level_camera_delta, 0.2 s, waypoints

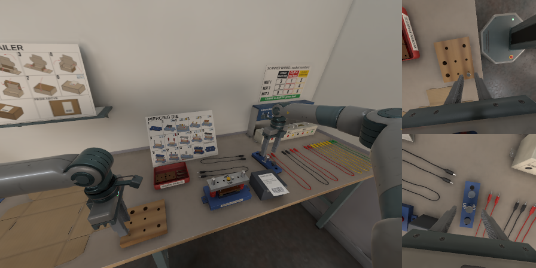R 396 486 627, 0 100 0, 91 0 41, 76. L -252 480 230, 0 100 0, 29 0 -96, 32. Base. Camera 1377, 0 50 86, 100 0 0

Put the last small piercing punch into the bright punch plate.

R500500500500499500500 L500534501 B500500500
